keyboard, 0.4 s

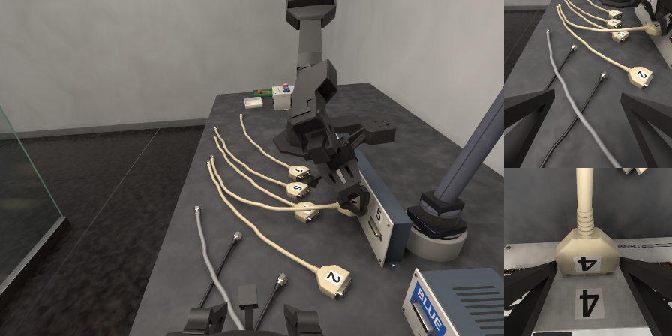R 179 354 432, 49 87 1, -2 0 100, 62. L -20 303 179, 0 60 80, 100 5 -4, 66. Camera 414, -4 52 85, 100 8 0

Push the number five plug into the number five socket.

R> a7 e1 x1
